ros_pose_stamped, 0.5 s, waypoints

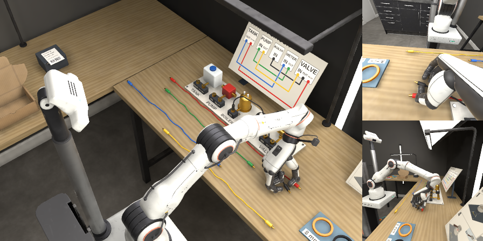R 612 -133 0, 2 -47 -88, -97 22 -14, 9, tips 25 45 154, 25 88 155, 9 61 105, -14 57 94, -30 56 85. Base. Camera -172 -608 1373, 36 55 -75, 81 -58 -3
pose: {position: {x: 0.6118, y: -0.1334, z: 0.0003}, orientation: {x: 0.592, y: -0.768, z: 0.201, w: 0.139}}
gripper: {position: 0.0087}
thumb: {thumb_x: 0.0249, thumb_y: 0.0446, thumb_z: 0.1543}
index: {index_x: 0.0254, index_y: 0.0876, index_z: 0.1554}
middle: {middle_x: 0.0092, middle_y: 0.0615, middle_z: 0.1053}
ring: {ring_x: -0.0142, ring_y: 0.0569, ring_z: 0.0935}
little: {little_x: -0.0300, little_y: 0.0557, little_z: 0.0851}
base: {forward: 0.0000, left: 0.0000, turn_left: 0.000}

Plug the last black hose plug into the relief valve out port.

pose: {position: {x: 0.6125, y: -0.1329, z: -0.0043}, orientation: {x: 0.592, y: -0.769, z: 0.199, w: 0.140}}
gripper: {position: 0.0005}
thumb: {thumb_x: 0.0241, thumb_y: 0.0507, thumb_z: 0.1542}
index: {index_x: 0.0255, index_y: 0.0826, index_z: 0.1563}
middle: {middle_x: 0.0092, middle_y: 0.0616, middle_z: 0.1052}
ring: {ring_x: -0.0143, ring_y: 0.0569, ring_z: 0.0937}
little: {little_x: -0.0296, little_y: 0.0557, little_z: 0.0846}
base: {forward: 0.0000, left: 0.0001, turn_left: 0.000}
